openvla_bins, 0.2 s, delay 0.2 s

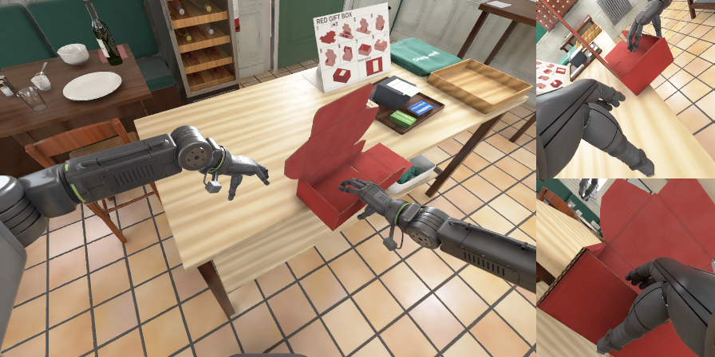R 232 65 698, -33 20 92, -51 -86 1, 81, tips 12 -10 103, 18 88 105, 3 89 106, -11 90 102, -23 87 86. L -49 27 634, 6 66 75, -87 40 -28, 81, tips 12 11 103, 18 -90 104, 3 -89 105, -11 -90 102, -24 -88 86. Base. Head 0 50. Camera 1417, 0 -64 -77

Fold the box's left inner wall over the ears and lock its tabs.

128 128 128 128 128 128 255 128 128 128 128 128 128 128 128 128 128 128 128 128 128 128 128 128 128 128 128 128 254 128 128 128 128 128 128 128 128 128 128 128 128 128 128 128 128 128 128 128 128
